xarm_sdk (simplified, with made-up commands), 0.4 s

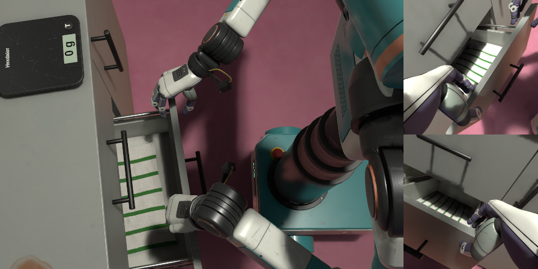R 377 -102 552, 8 33 -94, 98 16 14, 40, tips 15 20 122, 21 75 123, 4 75 123, -12 76 120, -28 77 107. L 324 154 588, -26 4 -96, -95 18 27, 40, tips 15 -20 122, 21 -75 123, 4 -75 123, -12 -76 120, -28 -78 107. Camera 311 282 1497, 0 -32 -95, -100 1 0
right.set_servo_cartesian([376.7, -102.0, 552.3, 171.7, -17.8, 101.9])
right.set_gripper_position(365)
right.move_thumb(15.2, 20.0, 122.1)
right.move_index(21.0, 74.8, 123.0)
right.move_middle(4.3, 75.1, 123.3)
right.move_ring(-12.4, 76.0, 119.8)
right.move_little(-27.7, 77.0, 107.3)
left.set_servo_cartesian([323.6, 154.0, 588.4, 164.5, -0.7, -100.8])
left.set_gripper_position(369)
left.move_thumb(15.0, -19.7, 122.1)
left.move_index(20.9, -74.8, 123.0)
left.move_middle(4.2, -75.5, 122.7)
left.move_ring(-12.4, -75.7, 119.7)
left.move_little(-27.8, -77.6, 107.2)

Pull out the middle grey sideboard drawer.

right.set_servo_cartesian([334.1, -109.1, 539.4, 171.6, -17.7, 101.8])
right.set_gripper_position(364)
right.move_thumb(15.4, 20.0, 122.1)
right.move_middle(4.3, 74.9, 123.3)
right.move_ring(-12.4, 75.9, 119.8)
right.move_little(-27.7, 77.1, 107.5)
left.set_gripper_position(371)
left.move_thumb(15.1, -19.3, 121.8)
left.move_index(20.9, -75.0, 123.0)
left.move_middle(4.1, -75.2, 122.7)
left.move_ring(-12.4, -75.5, 119.7)
left.move_little(-27.8, -77.6, 107.5)
